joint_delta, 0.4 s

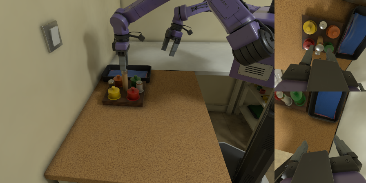R joints 103 19 82 96 -61 -81 43, 494 58 165, 17 26 -95, 84 -55 0, 92. L joints 139 -4 -23 84 40 -70 25, 558 366 172, 0 0 -100, 53 -85 0, 46. Torso joints 727. Base. Camera 8 932 532, 54 -64 -55, -78 -63 -3

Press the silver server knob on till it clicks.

R499500499500499501500500 L494501501500499507497502 B500500500
